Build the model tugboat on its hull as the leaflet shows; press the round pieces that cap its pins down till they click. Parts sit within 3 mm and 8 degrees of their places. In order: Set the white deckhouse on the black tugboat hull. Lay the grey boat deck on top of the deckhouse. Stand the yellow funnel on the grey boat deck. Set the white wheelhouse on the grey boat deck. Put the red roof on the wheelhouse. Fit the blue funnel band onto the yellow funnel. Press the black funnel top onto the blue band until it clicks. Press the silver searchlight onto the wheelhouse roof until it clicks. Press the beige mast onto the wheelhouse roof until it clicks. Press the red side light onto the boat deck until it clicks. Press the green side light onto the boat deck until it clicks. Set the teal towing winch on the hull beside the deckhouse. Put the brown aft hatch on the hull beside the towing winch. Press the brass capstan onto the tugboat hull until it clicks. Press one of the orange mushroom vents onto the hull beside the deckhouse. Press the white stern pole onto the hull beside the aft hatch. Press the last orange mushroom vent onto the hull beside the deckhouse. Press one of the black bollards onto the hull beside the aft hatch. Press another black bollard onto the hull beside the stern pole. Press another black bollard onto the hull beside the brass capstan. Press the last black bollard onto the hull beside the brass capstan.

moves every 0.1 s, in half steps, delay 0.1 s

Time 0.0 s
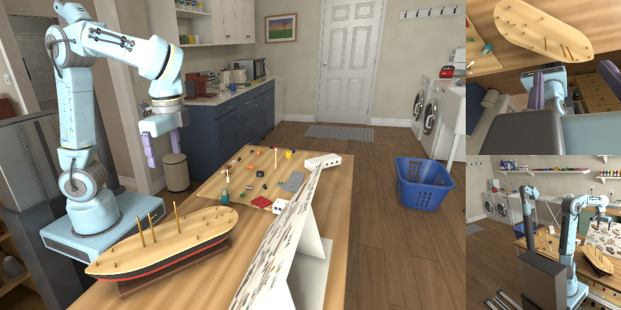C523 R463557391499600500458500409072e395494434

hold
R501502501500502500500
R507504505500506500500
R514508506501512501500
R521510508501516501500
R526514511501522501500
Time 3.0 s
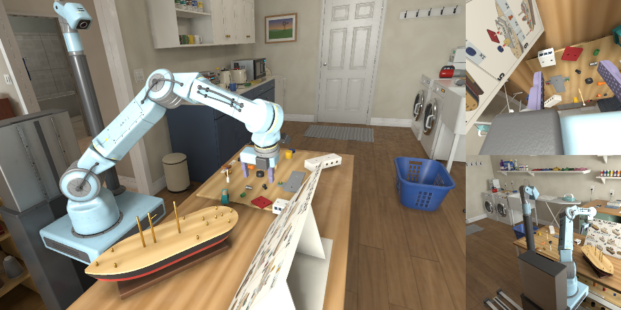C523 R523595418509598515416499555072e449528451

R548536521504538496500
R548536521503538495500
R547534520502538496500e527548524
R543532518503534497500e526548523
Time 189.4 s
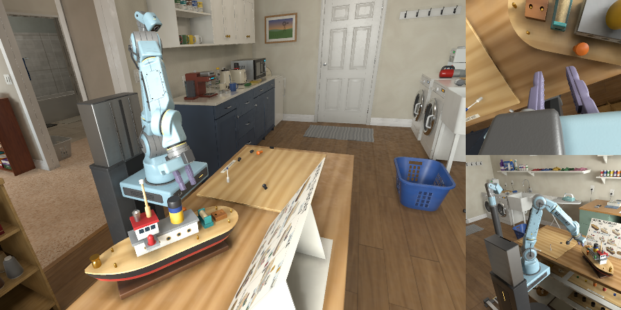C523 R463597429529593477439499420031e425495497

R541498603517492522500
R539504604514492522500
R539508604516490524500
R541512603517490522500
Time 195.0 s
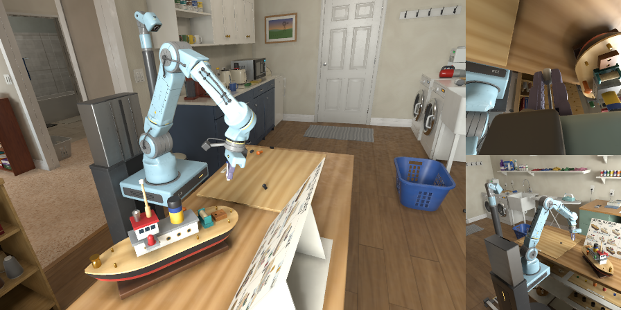C523 R490602442474596493528500404011e452505491

R507504405499466499500
R506512417499468499500
R504520427500472500500
R503528446500480500500
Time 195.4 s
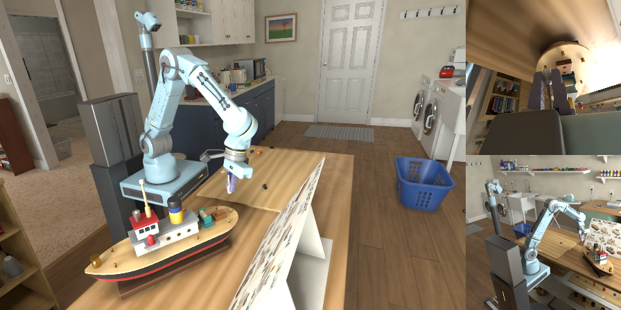C523 R491604423477596487551501414011e454510481

R504530465499488499500
R501524483499494499500
R502518496
R500510500
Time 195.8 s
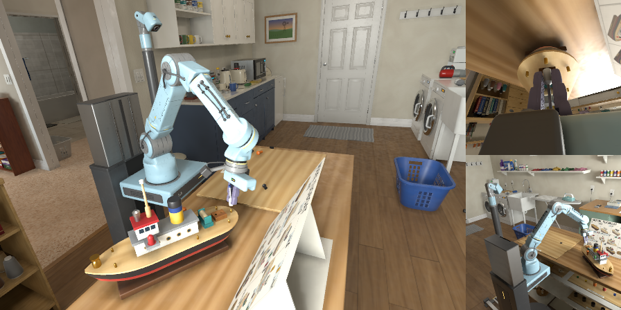C523 R491609416478596485558500419011e456515474

hold
hold
R500506500
R497510500501500501500
R497510500
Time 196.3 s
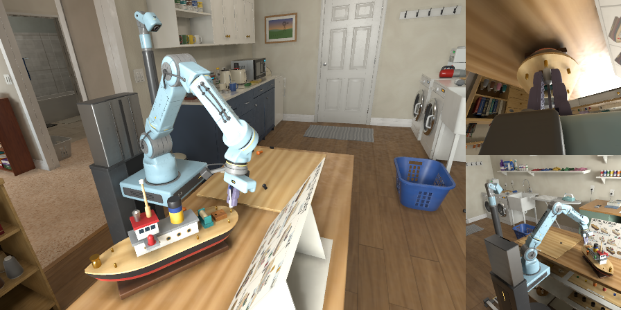C523 R491610416478596485558500419011e456516474

R500508500
R500508500
R500508500
R500510500
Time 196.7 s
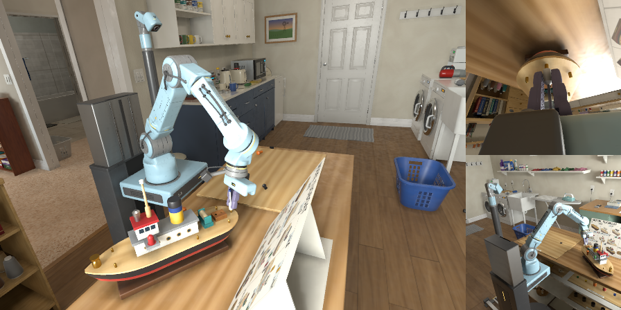C523 R491613416478596486558501419011e457516473

R500514500
R500516500
R497518500
R497520500
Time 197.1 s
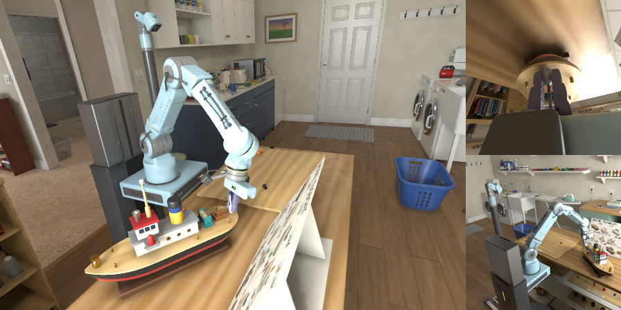C523 R491615416478596486558501418011e458517472

R497524500503500500500
hold
hold
hold
